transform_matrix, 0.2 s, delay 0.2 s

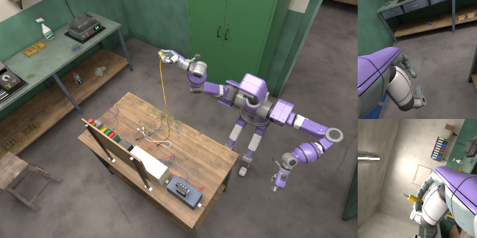R 481 -425 1711, 81 -47 34, -50 -86 0, 0, tips 18 36 105, 19 56 107, 6 45 62, -10 43 56. L 422 351 943, 10 -22 -97, -91 -42 0, 11, tips 17 -28 106, 18 -66 108, 7 -43 74, -10 -40 66. Base. Camera 1119 246 2427, -43 -40 -81, -59 80 -8
right matrix: -0.294 -0.502 0.813 0.481 0.173 -0.865 -0.471 -0.425 0.940 0.002 0.341 1.711; gripper: 0.000; thumb: 0.018 0.036 0.105; index: 0.019 0.056 0.107; middle: 0.006 0.045 0.062; ring: -0.010 0.043 0.056
left matrix: 0.409 -0.907 0.103 0.422 -0.879 -0.422 -0.221 0.351 0.244 0.000 -0.970 0.943; gripper: 0.011; thumb: 0.017 -0.028 0.106; index: 0.018 -0.066 0.108; middle: 0.007 -0.043 0.074; ring: -0.010 -0.040 0.066
base: 0.000 0.000 0.000

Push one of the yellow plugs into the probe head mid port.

right thumb: 0.021 0.053 0.095; index: 0.023 0.038 0.094; middle: 0.006 0.045 0.063
left thumb: 0.017 -0.028 0.107; middle: 0.007 -0.044 0.073
